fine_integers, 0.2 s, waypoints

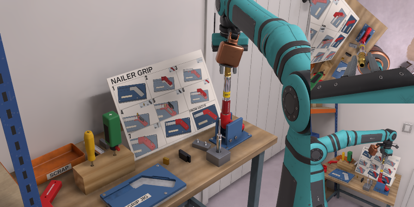R 480 319 1054, 0 0 -100, 44 -90 0, 32. Base. Camera -683 -73 1615, 75 44 -49, 48 -87 -4
48040,31891,105448,-30603,-7080,63,3215,0,0,0

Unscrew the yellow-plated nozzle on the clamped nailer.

48010,31918,105521,-31307,-2590,80,3215,-5,15,-3
